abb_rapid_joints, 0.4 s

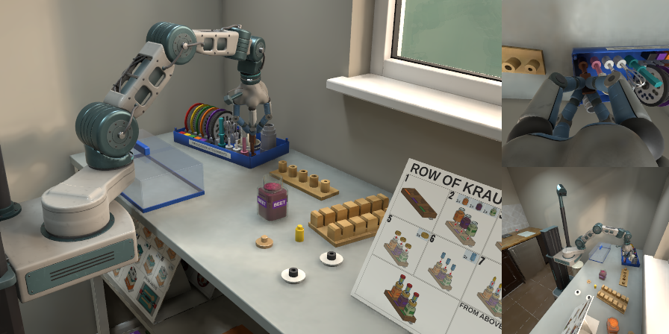R joints -38 30 41 67 -14 63 -35, 703 213 121, 13 13 -98, 57 80 18, 7, tips 0 -12 157, 13 0 156, 0 14 157, -13 0 157. Torso joints 588. Base. Camera -302 -1128 701, 55 74 -39, 80 -60 -1
MoveAbsJ [-37.5,30.5,41.5,66.7,-14.2,62.5,-34.5], vmax, fine, tool0;
g_MoveTo 6.9;
Set_thumb [0.0,-12.2,156.8];
Set_index [13.3,0.0,156.5];
Set_middle [0.0,13.7,156.6];
Set_ring [-13.2,0.0,157.1];
Set_torso [588.0];
Set_base [0.0,0.0,0.0];

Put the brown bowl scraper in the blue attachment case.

MoveAbsJ [-37.9,30.8,41.8,67.8,-13.4,61.1,-35.3], vmax, fine, tool0;
g_MoveTo 2.1;
Set_thumb [0.0,-13.3,156.9];
Set_index [14.4,0.0,156.5];
Set_middle [0.0,14.7,156.6];
Set_ring [-14.3,0.0,157.1];
